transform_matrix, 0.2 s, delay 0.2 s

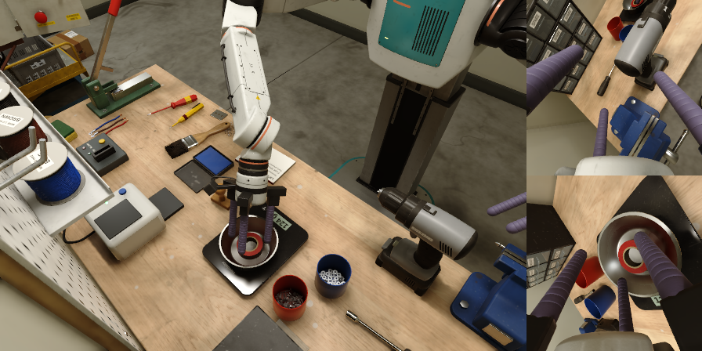R 801 38 81, 50 33 -80, 14 -94 -30, 81. L 542 433 244, 68 -48 -56, -71 -64 -30, 116. Camera 1033 357 771, -43 -47 -77, -70 71 -4
right matrix: 0.856 0.137 0.498 0.801 -0.039 -0.944 0.326 0.038 0.515 -0.299 -0.803 0.081; gripper: 0.081
left matrix: 0.212 -0.705 0.677 0.542 -0.594 -0.643 -0.484 0.433 0.776 -0.300 -0.555 0.244; gripper: 0.116

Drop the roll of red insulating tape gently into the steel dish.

right matrix: 0.857 0.136 0.497 0.764 -0.039 -0.944 0.327 0.014 0.514 -0.300 -0.804 0.161
left matrix: 0.211 -0.705 0.678 0.541 -0.595 -0.642 -0.483 0.433 0.775 -0.301 -0.555 0.244
